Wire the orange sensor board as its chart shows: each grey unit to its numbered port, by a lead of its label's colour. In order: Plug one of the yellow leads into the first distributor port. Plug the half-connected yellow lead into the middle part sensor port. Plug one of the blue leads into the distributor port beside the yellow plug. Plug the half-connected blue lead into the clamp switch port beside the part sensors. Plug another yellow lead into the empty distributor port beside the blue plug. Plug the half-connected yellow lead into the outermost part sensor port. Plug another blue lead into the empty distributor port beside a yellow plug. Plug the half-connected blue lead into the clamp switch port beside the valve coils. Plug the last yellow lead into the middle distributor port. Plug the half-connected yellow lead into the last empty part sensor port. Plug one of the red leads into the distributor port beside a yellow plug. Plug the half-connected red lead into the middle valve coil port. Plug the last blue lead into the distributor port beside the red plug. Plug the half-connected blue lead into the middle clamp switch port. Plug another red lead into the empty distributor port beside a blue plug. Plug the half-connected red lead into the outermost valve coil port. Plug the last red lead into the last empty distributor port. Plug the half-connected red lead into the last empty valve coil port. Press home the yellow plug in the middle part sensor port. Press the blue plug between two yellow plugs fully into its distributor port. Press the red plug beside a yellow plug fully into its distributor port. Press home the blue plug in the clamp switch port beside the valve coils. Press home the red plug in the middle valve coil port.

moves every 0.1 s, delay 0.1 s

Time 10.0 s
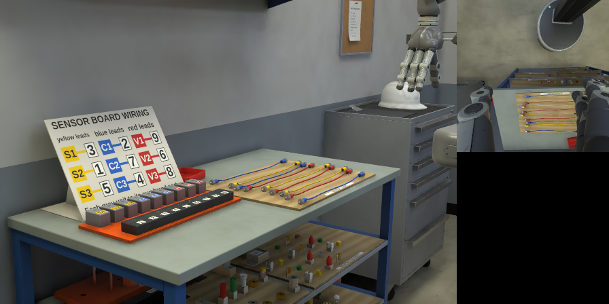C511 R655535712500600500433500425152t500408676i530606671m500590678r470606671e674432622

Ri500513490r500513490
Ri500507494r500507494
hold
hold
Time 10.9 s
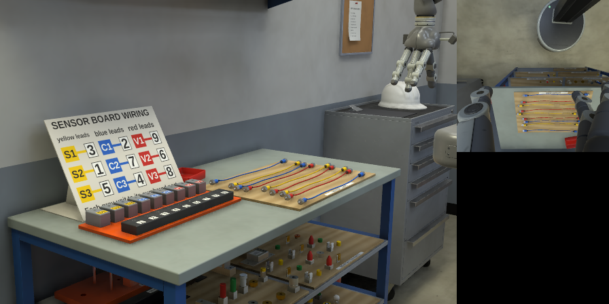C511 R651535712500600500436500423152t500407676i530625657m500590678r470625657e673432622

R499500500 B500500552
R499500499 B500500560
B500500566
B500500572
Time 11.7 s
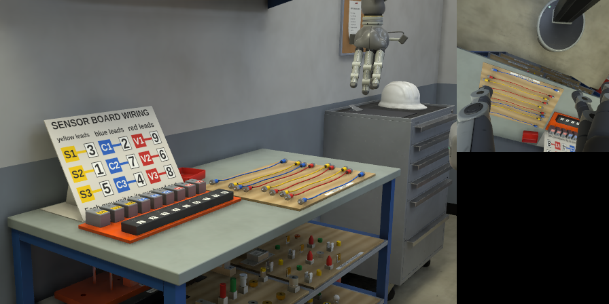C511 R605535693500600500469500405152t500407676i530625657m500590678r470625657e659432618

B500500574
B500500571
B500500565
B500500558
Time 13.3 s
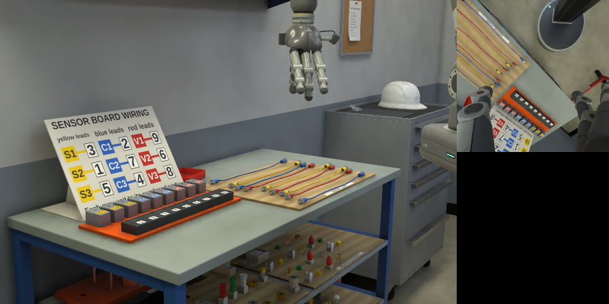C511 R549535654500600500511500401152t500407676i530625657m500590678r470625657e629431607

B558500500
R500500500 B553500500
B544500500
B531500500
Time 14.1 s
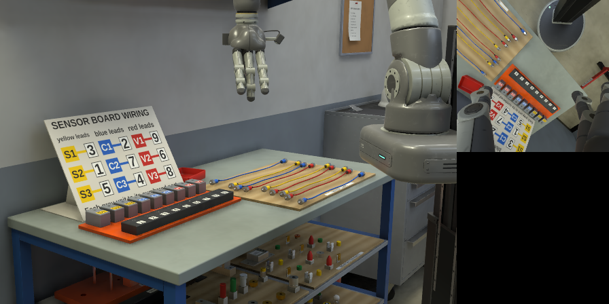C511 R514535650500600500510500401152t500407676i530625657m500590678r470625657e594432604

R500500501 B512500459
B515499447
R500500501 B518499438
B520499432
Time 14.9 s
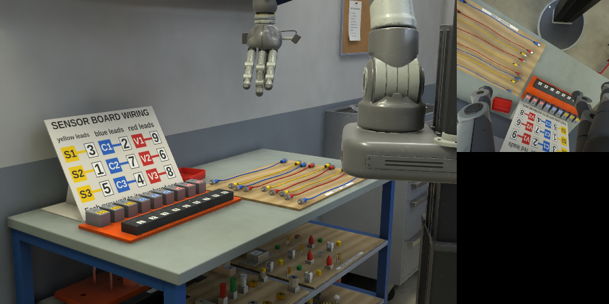C511 R530535682500600500477500403152t500407676i530625657m500590678r470625657e590432612

B516499449
B512499460
B508499475
B503500489
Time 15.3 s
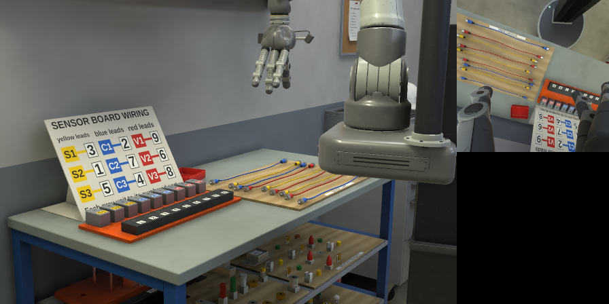C511 R540535696500600500462500407152t500407676i530625657m500590678r470625657e589432617

R499500499
R499500499
hold
R500500500
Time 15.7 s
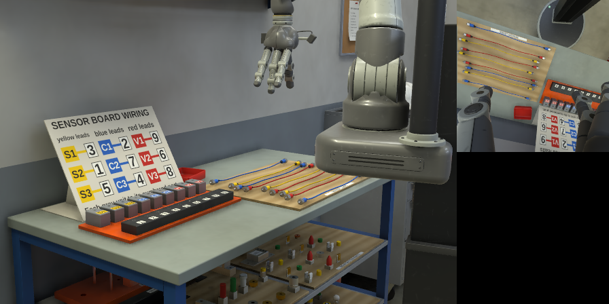C511 R542535697500600500460500408152t500407676i530625657m500590678r470625657e589432617

hold
hold
R500500500500508500500t500507500m500493500
R499501500499518499500t500512500m500488500
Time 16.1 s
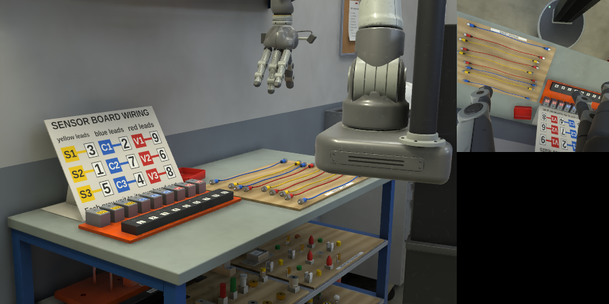C511 R542535697500600500459500409152t500408676i530625657m500590678r470625657e589432617

R495505500498527499500t500511500m500489500
R490511499498534499500t500509499m500490499
R485518498499537500500t500507499m500489499
R481523498500538500500t500507500m500489500
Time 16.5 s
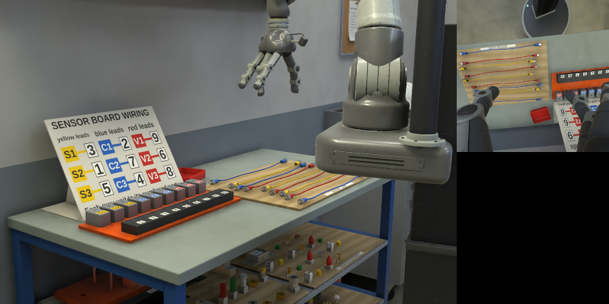C511 R539539697501600497423499436129t500421676i530625657m500574678r470625657e587433620

R478526497500538500500t500507500m500488500
R475528496500538500500t500507500m500488500
R474530496500538501500t500508500m500488500
R473531496501538501500t500508499m500488500
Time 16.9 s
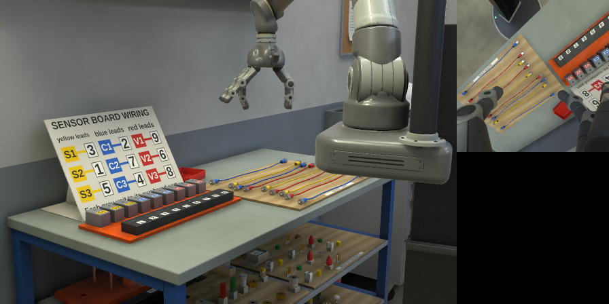C511 R529551695500600497401499489106t500430676i530625657m500559678r470625657e583435627

R473531496501537501500t500509499m500488498e486509516
R473532496501537501500t500509500m500488493e484510516
R473532496501538501500t500509500m500488487e480511514
R473532496501538500500t500510500m500487485e477511512
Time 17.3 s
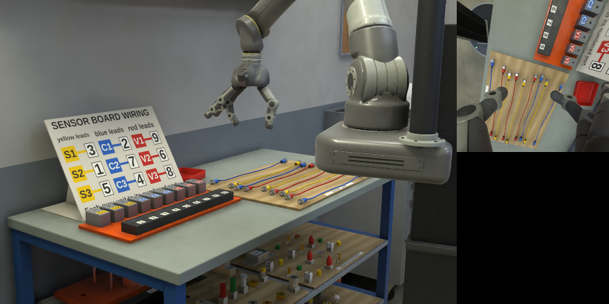C511 R517565694498600498411499546081t500439676i530625657m500543673r470625657e576440635

R473531496501538500500t500510500m500489490e474512511
R472531496502538501500t500510497m500490495e472512509
R473531496502539501500t500512490m500491498
R474530496501540500500t500512486m500494499
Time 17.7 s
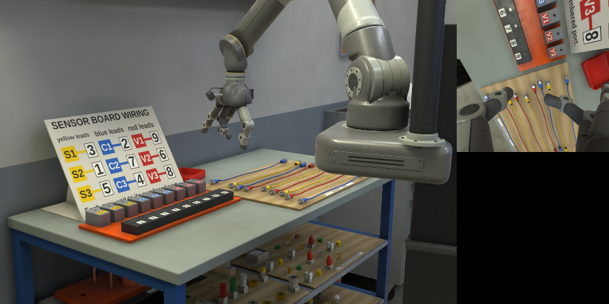C511 R505579692498600500452499588054t500451674i530625657m500529661r470625657e564445640

R475529496501541500500t500513485m500495499
R478525496502541500500t500510490m500497500
R483520496502540500500t500508495
R487514497502538500500t500506499
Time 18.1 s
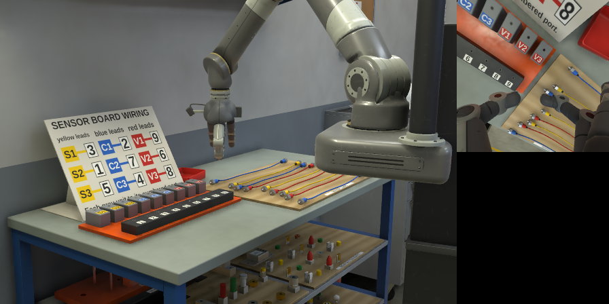C511 R495591691500600502513498599033t500467658i530625657m500523660r470625657e549452642

R491510498501534500500t500505501
R494505499501524500500t500503501
R498502500500514500500t500504500i500498502m500496499r500498502
R499500500500507500500t500503500i500500501m500501500r500500501
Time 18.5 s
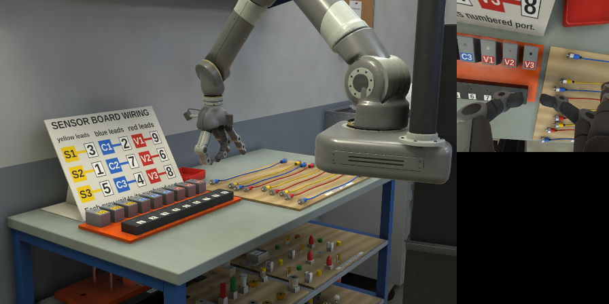C511 R491594690502600503554497584027t500472658i530625657m500522660r470625657e540456639

R500500500500504500500t500502499i500499501m500497498r500499501
R500500499500502500500t500502500i500500499m500502500r500500499
hold
R500500500i500504496m500502501r500504496
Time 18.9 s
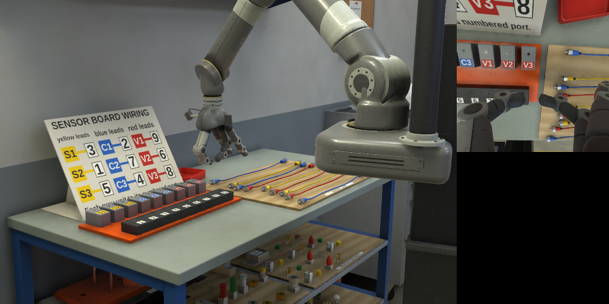C511 R491594690502600502559497580023t500475658i530621660m500521659r470621660e539456638

Ri500505496r500505496
hold
hold
R500509500i500501499r500501499e499505505
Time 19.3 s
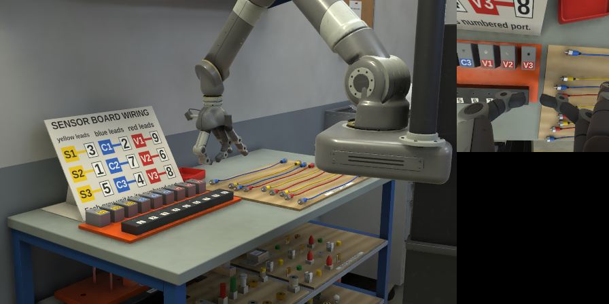C511 R491595690502600502559497581024t500475658i530624657m500522660r470624657e539456638

R500519500e495510508
R500526500e492513509
R499528499e491515509
R500528499e490516509
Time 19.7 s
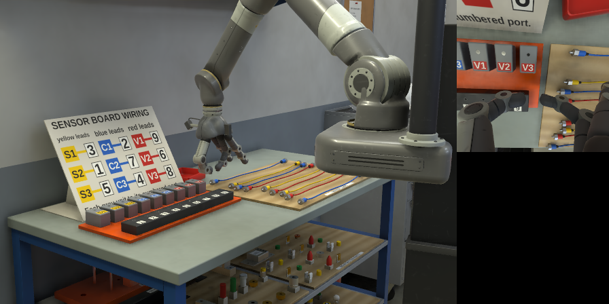C511 R491603690502600502559497581024t500475658i530625657m500522660r470625657e537460641

R500528500501501500500e490516509
R500528500
R501525498
R505516496
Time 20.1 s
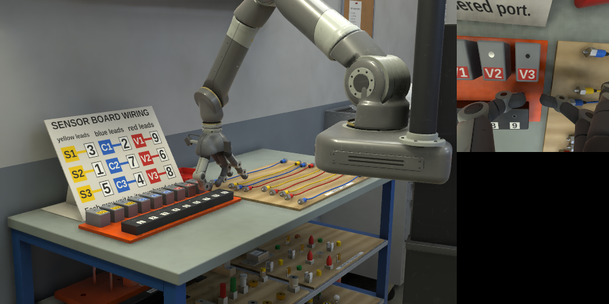C511 R491616690503600503560496580024t500475658i530625657m500522660r470625657e533467645

R508507494
R510502492500502500500
R510500491500503500500
R511500489500503500500
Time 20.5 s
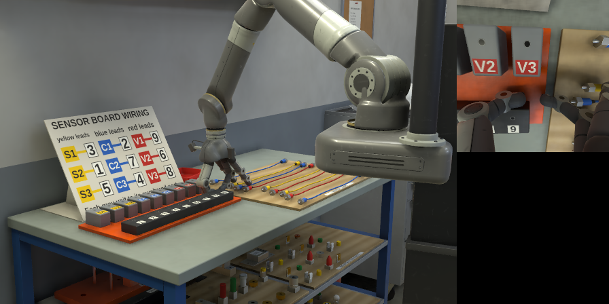C511 R494619687502600503561496579024t500475658i530625657m500522660r470625657e532468646

R515500485500503500500
R517500483499503500500t500499500
R517500483499503500500
R516500484500503500500
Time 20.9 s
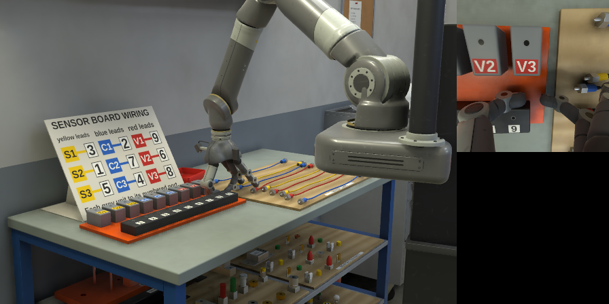C511 R499619683502600503567496575023t500476658i530625657m500522660r470625657e533466644

R515500483500503500500
R515500483500503500500
R514500483499502500500
R513500485499502500500t500499501
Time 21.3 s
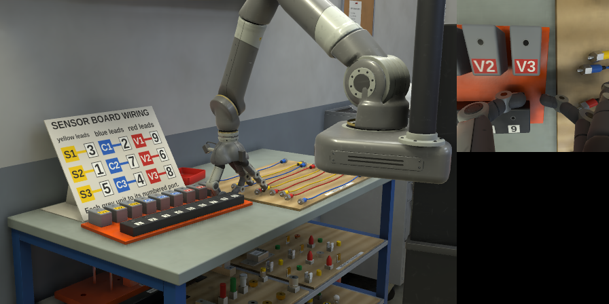C511 R504619678503600503572496570023t500476658i530625657m500522660r470625657e534463641

R511500487500501500500
hold
R505500493t500499500
hold
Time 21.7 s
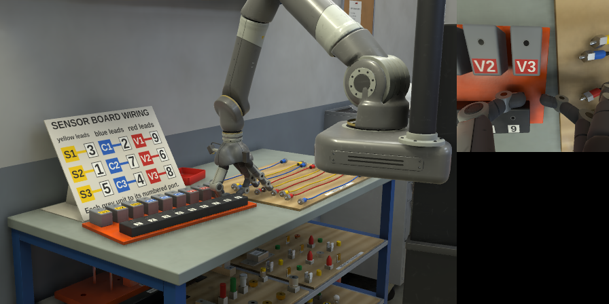C511 R507619675503600503574496567024t500475658i530625657m500522660r470625657e534461640

hold
hold
R499498501
R495495505
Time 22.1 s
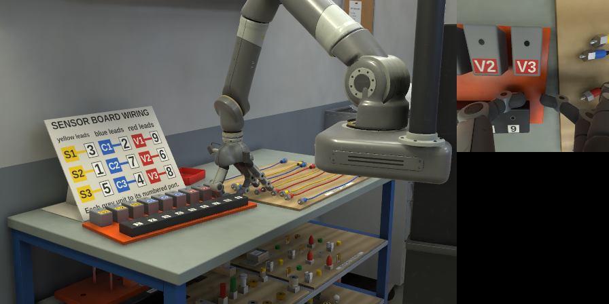C511 R507619675503600503574496568024t500475658i530625657m500522660r470625657e534461640

R494486505
R496476504
R499466502t500501500
R500460500e520476486
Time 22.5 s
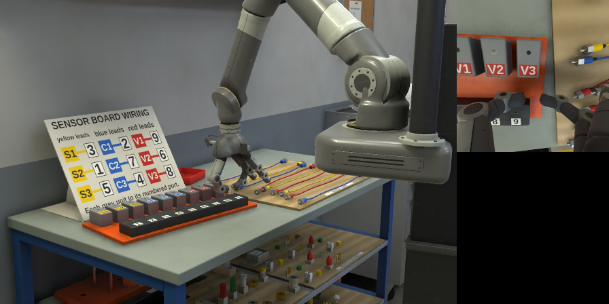C511 R505611677503600503573496568025t500475658i530625657m500522660r470625657e536458638

R500457500
R500457500
R500459499
R500464499
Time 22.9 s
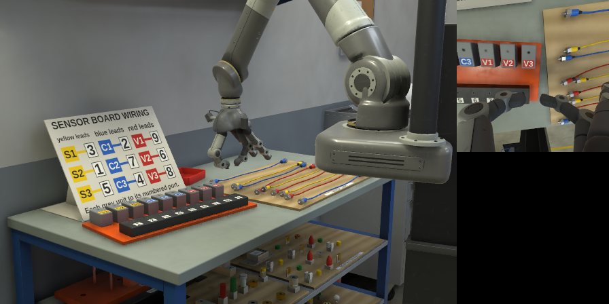C511 R505592677502600503573496568024t500475658i530625657m500522660r470625657e545447630

R500475500
R499485501
R499492501
R500496500
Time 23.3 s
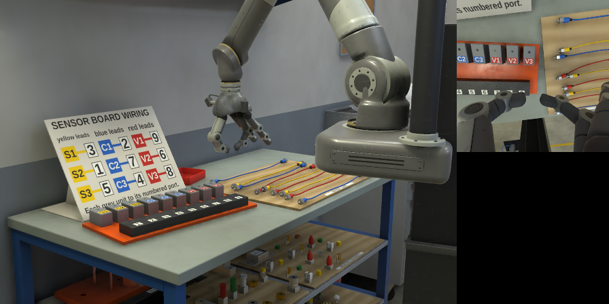C511 R505582677502600503573496569024t500476658i530625657m500522660r470625657e550442625

R500498500
R500499500
hold
hold
R501504506499505500500
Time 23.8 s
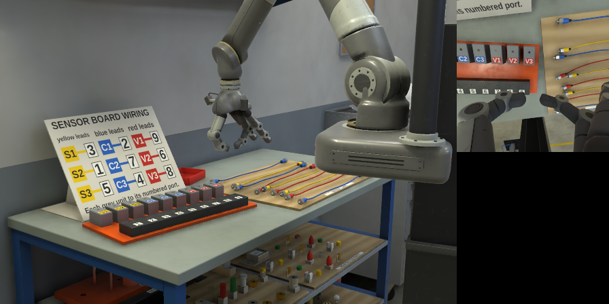C511 R505581677503600503573496569024t500476658i530625657m500522660r470625657e550442624

R502508513498511499500
R504513522498517498500
R505517528497523498500
R506521535496529498500
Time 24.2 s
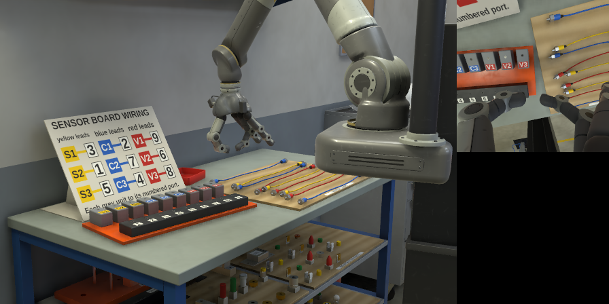C511 R506585682504600500582496557024t500476658i530625657m500522660r470625657e547445629

R507524541495533498500e488532536
R507526544494535499500
R507525542494533500500
R507521535496528501500
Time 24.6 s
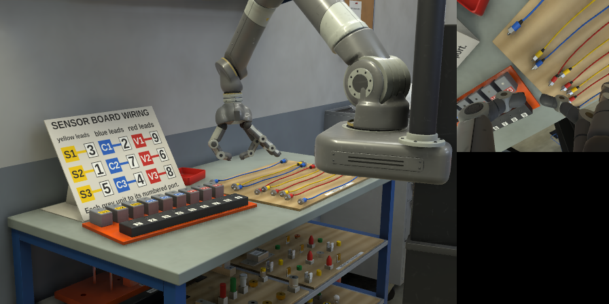C511 R509595699505599489599496511024t500476658i530625657m500522660r470625657e541459644

R505517527498523502500
R504510518499515501500
R502505511499508501500
R500503506500504501500
